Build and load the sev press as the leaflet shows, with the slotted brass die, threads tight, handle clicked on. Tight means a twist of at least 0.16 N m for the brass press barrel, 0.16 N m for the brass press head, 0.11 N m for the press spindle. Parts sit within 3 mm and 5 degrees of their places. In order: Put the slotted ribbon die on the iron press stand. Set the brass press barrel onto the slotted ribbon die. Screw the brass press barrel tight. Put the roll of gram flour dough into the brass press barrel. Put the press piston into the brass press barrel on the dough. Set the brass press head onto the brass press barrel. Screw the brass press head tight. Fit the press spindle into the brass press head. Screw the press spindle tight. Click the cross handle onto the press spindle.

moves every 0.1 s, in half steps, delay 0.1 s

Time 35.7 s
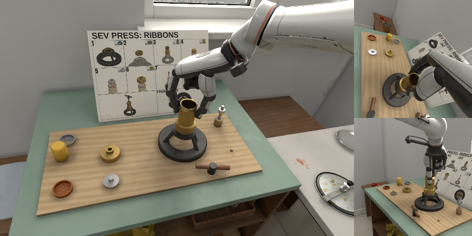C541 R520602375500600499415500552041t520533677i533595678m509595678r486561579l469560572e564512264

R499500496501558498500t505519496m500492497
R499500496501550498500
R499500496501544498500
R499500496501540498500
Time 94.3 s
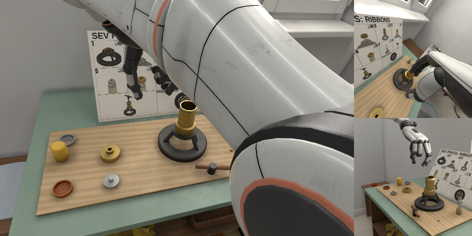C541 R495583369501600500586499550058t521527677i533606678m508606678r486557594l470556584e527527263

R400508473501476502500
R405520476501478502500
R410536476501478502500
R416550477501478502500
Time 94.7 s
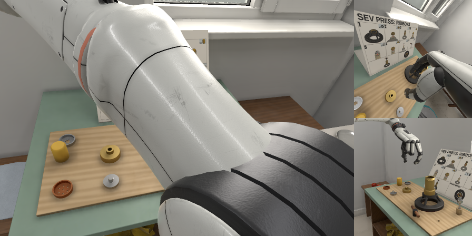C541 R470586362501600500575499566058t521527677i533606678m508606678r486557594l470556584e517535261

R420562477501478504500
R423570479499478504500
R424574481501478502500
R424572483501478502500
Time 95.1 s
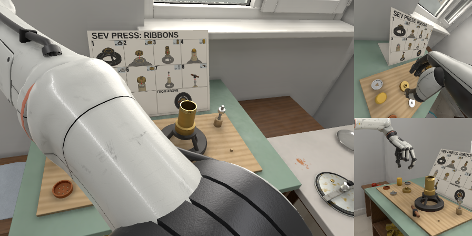C541 R454597357501600500565499576058t521527677i533606678m508606678r486557594l470556584e510542258

R435564484501480504500
R446554487501482504500
R459538489501488504500
R474526495501492502500
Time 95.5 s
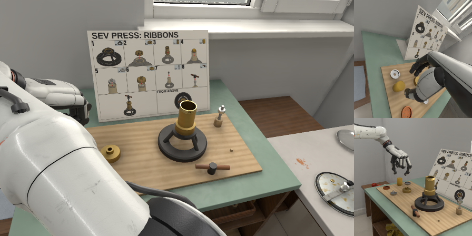C541 R437613353501600500551500586058t521527677i533606678m508606678r486557594l470556584e504552257

R487512500
hold
R502498499
hold
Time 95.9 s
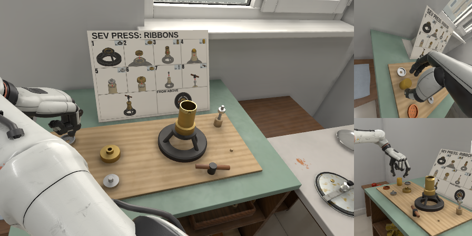C541 R433617352501600500547500588058t521527677i533606678m508606678r486557594l470556584e502559257

R504498499501500502500
hold
hold
hold
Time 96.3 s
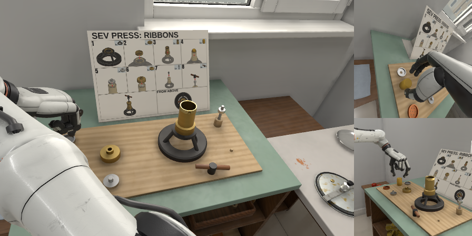C541 R433617352500600500547500588058t521527677i533606678m508606678r486557594l470556584e503556256

R502504499
R502512499
R504522499
R504524499
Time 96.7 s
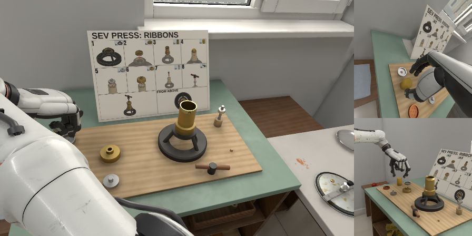C541 R433619352500600500547500588058t521527677i533606678m508606678r486557594l470556584e503557257

R504522499
R504514499
R503506497
hold
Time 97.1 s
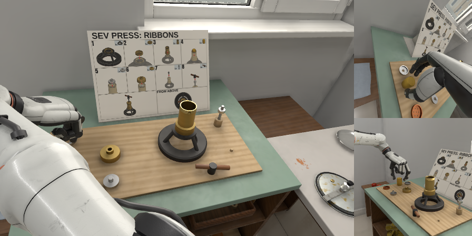C541 R433624352500600500548500588058t521527677i533606678m508606678r486557594l470556584e503557257

hold
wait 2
Rt500506500i500495500m500494500
hold
Ri500495500m501494500
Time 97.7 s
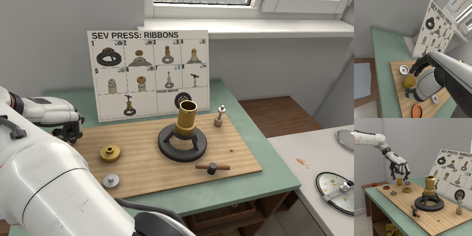C541 R433624352500600500547500588053t521529677i533604678m508603678r486557594l470556584e503556256

Rt500505500i500495500m501494500
Rt500504500i500495500m500494500
Rt500505500i500495500m500494500
Rt500505500i500495500m500494500
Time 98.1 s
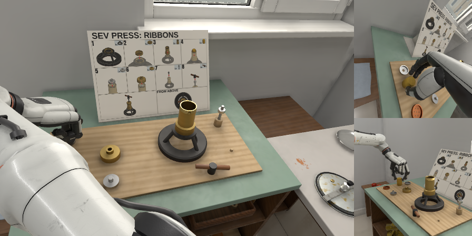C541 R433624352500600500547500588040t521535677i533597678m509596678r486557594l470556584e503556256

Rt500505500i500495500m500494500
Rt500501500i500495500m500494500
Ri500495500m500499499
Rt500500499i500495500
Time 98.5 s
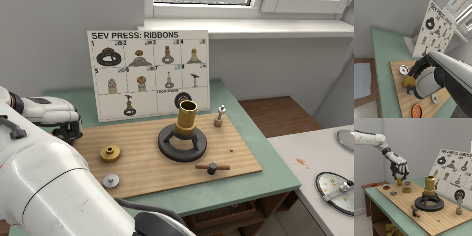C541 R433624352500600500547500588033t521537677i533591678m509591679r486557594l470556584e503556256

Ri500498500
Rt501507499m500495499r500501499
Rt501511498i500498499m500494499r500500496l500500497
Rt501510499l501500496
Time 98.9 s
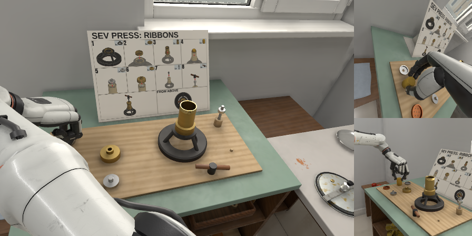C541 R433624352500600500547500588032t521537677i534590678m509591678r486557594l470556584e503556256

Rr500500496l501501496
R504496499i499497499r500500496l501501496
R504490499t500509498r500501496
R504484501i499496499m499494498r500501496l500501497
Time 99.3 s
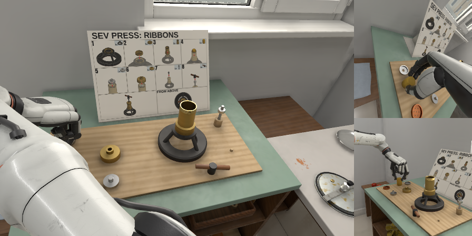C541 R433624352500600500547500588031t521538677i534590678m509591679r486557588l470557579e503556256

R506478500t500510498r500501496l500501497
R517472501500498500500r500501496l500501497
R529462506500496500500r500501496l500501497
R545450510500494500500t501511497i499495498m500493497r500501497l500501497
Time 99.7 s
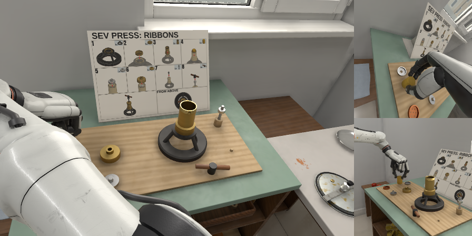C541 R435619353500600500547500589031t521538677i533590678m509590678r486558583l469558575e504552256

R558438514500492500500t501512497r500502497
R569432515500490500500
R576430517500488500500i500496499r499502499
R578432519500488500500
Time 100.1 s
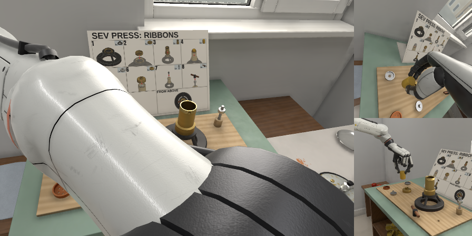C541 R447606356500600500540500592030t521538677i533590678m509590678r486559580l469559572e513533255

R581430520500490500500
R580432518498490501500
R578434519498490501500
R578440519500490500500
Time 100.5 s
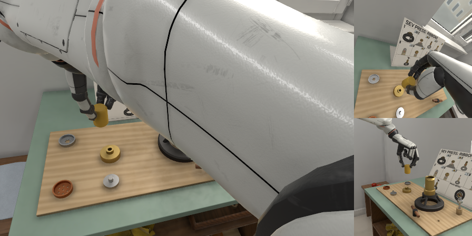C541 R464592360500600500532500595030t522538677i534590678m509590678r485560580l469559572e526517252

R585448521500488500500
R590460522500488500500
R592472523500490500500
R596484522500490500500
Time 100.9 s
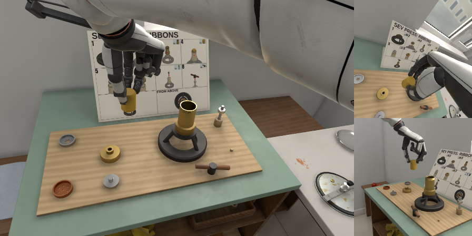C541 R483583365500600500523500597030t522538677i534590678m509590678r485560580l469559572e538508248

R599492523500490500500
R601496525500490500500
R601496525500490500500
R590498522502490499500
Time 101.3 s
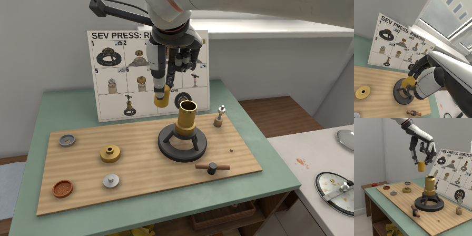C541 R501582370500600499516501599030t522538677i534590678m509590678r485560580l469559572e548502246

R578498517502492499500
R558498512500494500500
R540496509t500511498r500501499
R524498503
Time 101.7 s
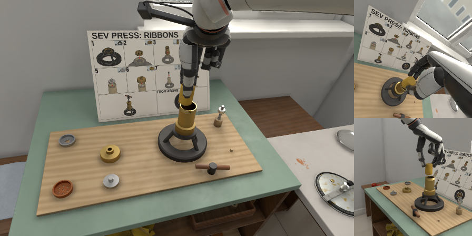C541 R519581375500600500509500600030t522538677i534590678m509590678r485560580l469559572e555500246

R510498499502500499500
hold
hold
hold
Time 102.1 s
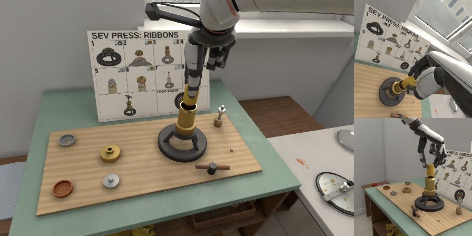C541 R521582375500600500509500600031t521538677i534590678m509590678r486561580l469559572e556500245

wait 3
R499504498
R499514498
R499530498
R499540498
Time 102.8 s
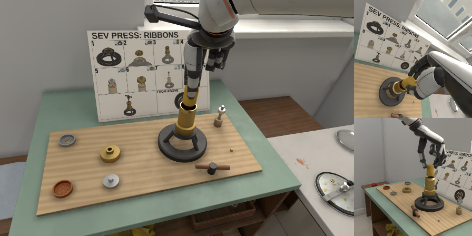C541 R520583375500600500509500600031t521538677i534590678m509590678r486561580l469559572e556500246

R499542498
R501534498
R501520498
R501512498
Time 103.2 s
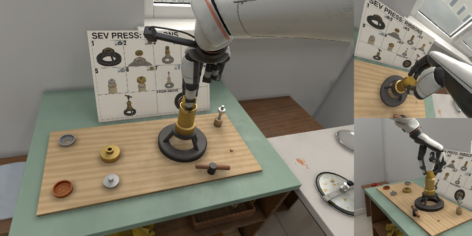C541 R520591375500600500509500600031t521538677i534590678m509590678r486561580l469559572e555501247

R502502499500498500500
hold
hold
R499498498
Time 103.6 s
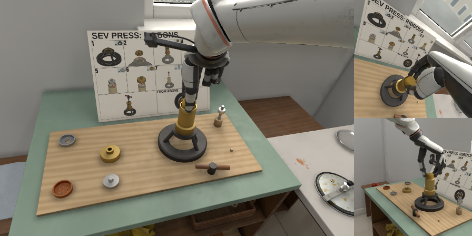C541 R520594375500600500508500600031t521538677i534590678m509590678r486561580l469559572e555501248

Rt499509498i499497499m500494498
Rt500503500i500499500m500498500
Rt500499500i500501500m500501500
Rt500499500i500502500m500501500
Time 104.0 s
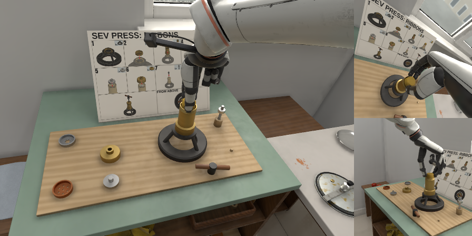C541 R520594375500600500508500600032t521537677i534590678m509590679r486561580l469559572e555501248

Rt500498500i500502500m500502500
Rt500498500i500503500m500502500
Rt500495500i500506500m500507500r500499502l500499502
Rt500494499i500509500m500510499r500499505l501498505
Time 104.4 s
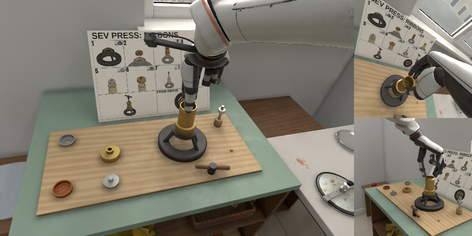C541 R520594375500600500508500600037t521535677i534593678m509593679r486561580l469559572e555501248

Rt500496499r500498505l500498504
Rr500498509l501498507
Ri500502500m500501500l500499505
Rr500499507l501500504
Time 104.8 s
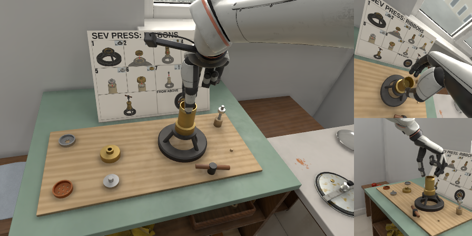C541 R520594375500600500508500600050t521530676i534601678m509602678r486558586l469557578e555501248

R501496498r500500503l501500502
R501488498t500501500r500500503l501500502
R501476498l500500502
R502460499l500500502
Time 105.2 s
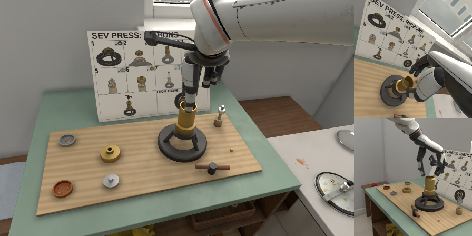C541 R520593375500600500508500600050t521530676i534602678m509602678r486558593l470556582e555501248

R502450499
R501456498l501499501
R499470498
R499486498
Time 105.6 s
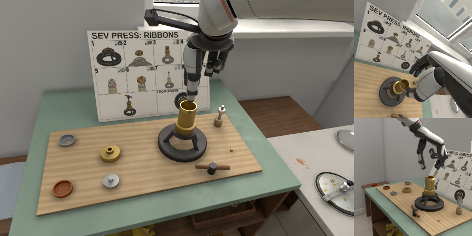C541 R520583375500600500509500600050t521531676i534602678m509602678r486557594l470556584e556500246

hold
hold
R502498499
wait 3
Rt500498501i499502501m500499500
Rt500489502i498514503m499488495
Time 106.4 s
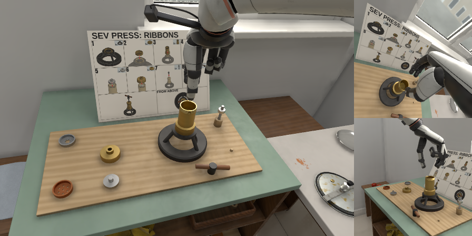C541 R520582375500600500508500600050t521531676i534602678m509602678r486557594l470555584e556500246

Rt500473503i495525503m498465467
Rt501466500i493534499m499464446
Rt501466497i491528497m500477444
Rt501478496i496519496m500493463
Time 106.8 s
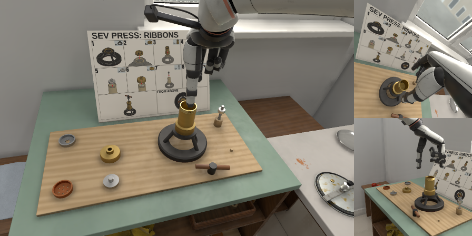C541 R520582375500600500509500600077t521501679i528633680m507565634r486557594l470555584e556500246

Rt500488497i496510497m501497486
Rm501499492
Ri497506498m501500495
hold
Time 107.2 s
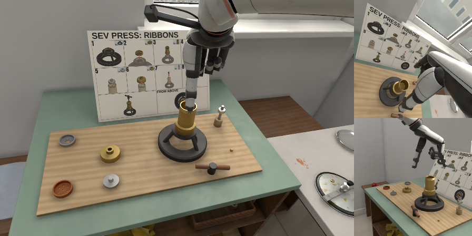C541 R520582375500600500509500600097t522484675i522644678m509561608r486557594l470555584e556500246

hold
hold
hold
R493504492500496500500t499509502i500497501
R485512484500492500500t500514502i500492502
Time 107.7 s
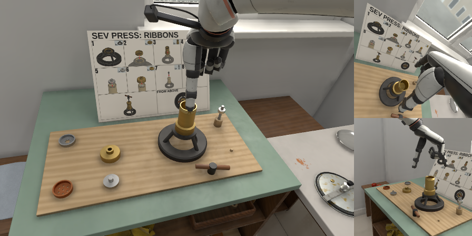C541 R520582375500600500508500600100t522484675i521649676m509562605r486557594l470555584e556500246

R474522474500484500500t500517501i500489502
R463532465501478502500t500512500i500487501
R450542456501470502500t500510500i500488500
R441550448500466500500t500511500i500489500
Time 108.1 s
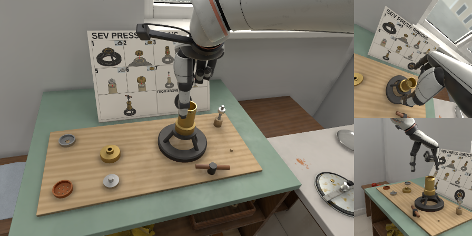C541 R513589369500600500494500600074t522503677i521634678m509562605r486557594l470555584e556499243

R438556443498462501500t500514500i500489500
R435556442499462502500t500511500i500489500
R438554443499462504500t500509499i500489500
R438554443499462504500t500508493i500489495
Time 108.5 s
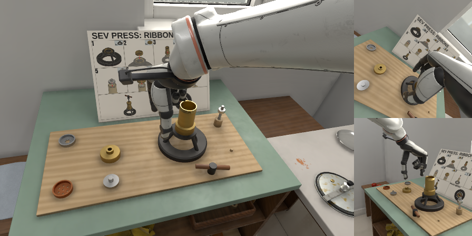C541 R499601357501600500467500594052t522517677i521620678m509562605r486557594l470555584e554498241

R436556444499462502500t500509486i500488488
R433558442499462502500t500507486i501488480
R436556444499462504500t500503493i502489484
R438554445499462504500t501505490i502490490
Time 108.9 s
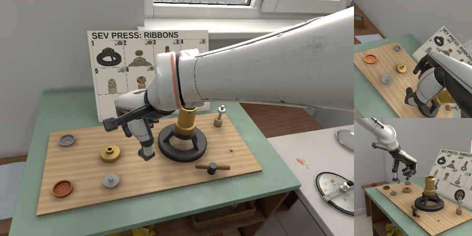C541 R486612347502600500444501583034t522527664i522605666m509562605r486557594l470555584e551499242

R446546451499468502500t502510492i502490497
R455536461499474502500t502512493i501494499
R469524472499482504500t501509498i500495500
R480516481499488504500i500495501
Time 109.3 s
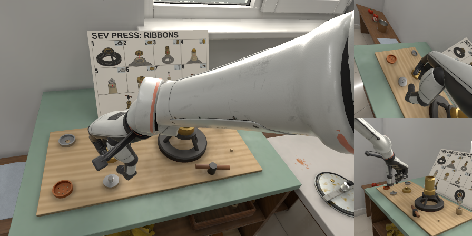C541 R474623336501600501424501565017t524538655i525593656m509562605r486557594l470555584e546502244

R491506490t500503500i500495500
hold
Rt500502500
Rt500502500i500499500
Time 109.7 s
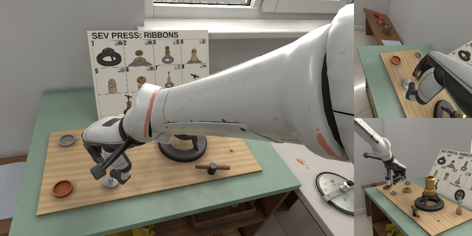C541 R471625334500600501422500563011t524543655i525589657m509561605r486557594l470555584e545502245

Rt500499500i500498500
Rt501501499i501496499m500500498r500500497l500501498
Rt501500500i500499499m500500501r500499500l500501500
Rt500502500i500501500l500500501
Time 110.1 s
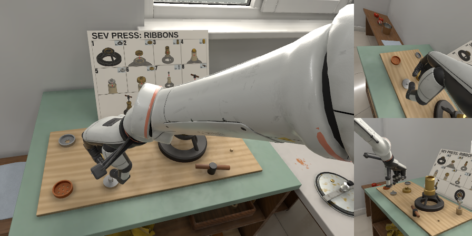C541 R471625334500600500422500563009t524543654i525587656m509561604r486557593l470556583e545502245

R502500499r500500502
R502508499
R502516499
R501528498
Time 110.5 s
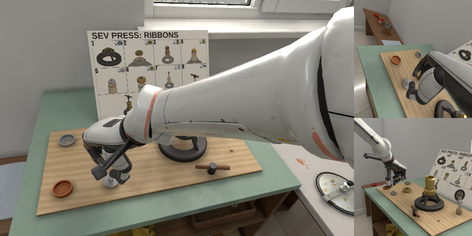C541 R471626334500600500422500563009t524545654i525588657m509561606r486557594l469555585e545503245

R501536498
R501536498
R502530499
R502520499
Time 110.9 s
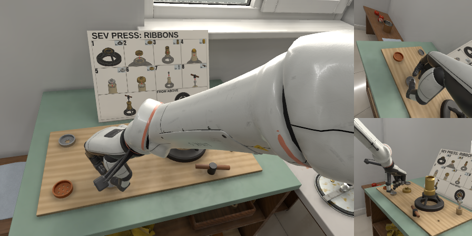C541 R471634334500600500422500563009t524545654i525588657m509561606r486557594l470555585e543505248

R502510499500500500500
hold
R502500499
hold
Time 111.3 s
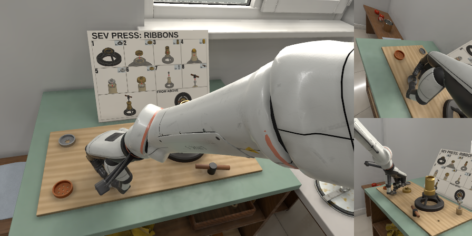C541 R471636334500600500422500563009t524545654i525588657m509561606r486557594l470555585e542506250

hold
hold
R501502498i499500500
hold
hold
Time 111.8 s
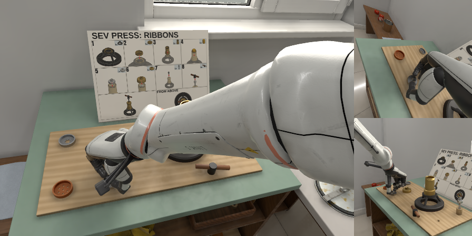C541 R471636334500600500422500563008t524545654i525588656m509561606r486557594l470555585e542507250

Rt500503500i500498501
Rt500505500i500496501
hold
Rt500503500i500495500
Rt500498500i500495500
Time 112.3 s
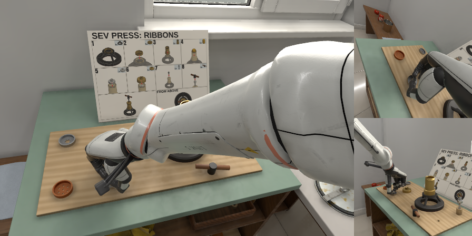C541 R471636334500600500422500563003t524549655i525585656m509561606r486557594l470555585e542507250

hold
R502502499i500496501
Ri500496501
Ri500496501
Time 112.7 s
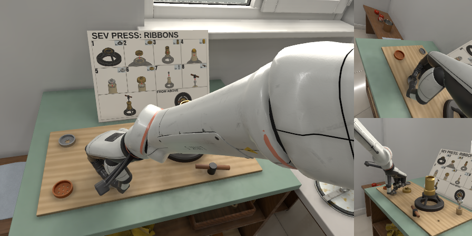C541 R471636335500600500422500563002t524547655i526580656m509561606r486557594l470555585e542507250

Rt500503499i500500499m500501499r500500499l501500499
Rt501506498i501498498m500500496r500500496l501501497
Rt501509497i501495497m500499495l501501496
Rm500500495r500500496
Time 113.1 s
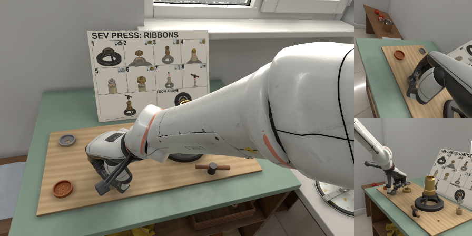C541 R471637334500600500422500563001t524548654i526579655m509562603r486557592l470556583e542507250

Ri501494498m500500495r500500496l501501496
Rm500500495r500500496
R501494498m500500496r500500496l501501497
R501488498m500500496r500501496l500500497
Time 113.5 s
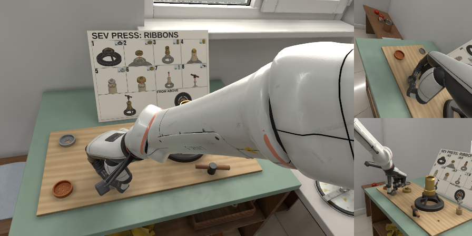C541 R471637334500600500422500563000t525549654i527579656m509561598r486557588l470557579e542507250

R504484501t500506498m500500496r500501496l500500497
R507476504500498500500t500503499i500497498m500500496r500501496l500501497
R514464511t500502499m500501497r499501497l500501497
R522450519500496500500m500502499r499502498
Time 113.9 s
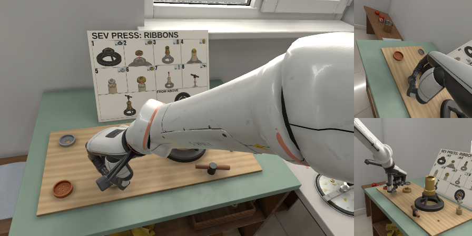C541 R472634335500600500422500562000t524550654i526579656m509561592r486558583l470558575e543506249

R533436526500494500500t501504499i501496498m500502499
R543426533500494500500t501505498m500501499r500502499l500501499
R549420538500494500500i501495498r500502498
R551420539498492501500t501506497i501494497m500500499
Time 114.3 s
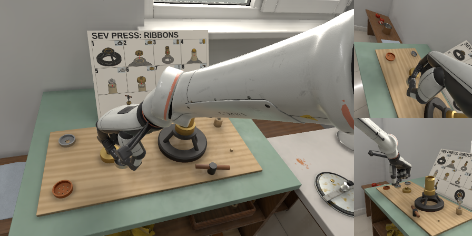C541 R480619341500600501419500559000t525550654i526579656m509564590r486560581l469559573e549502247

R550420542498492501500t501507497
R552422543499492498500
R555430544499494498500t500508497i501492496
R560438547498494501500
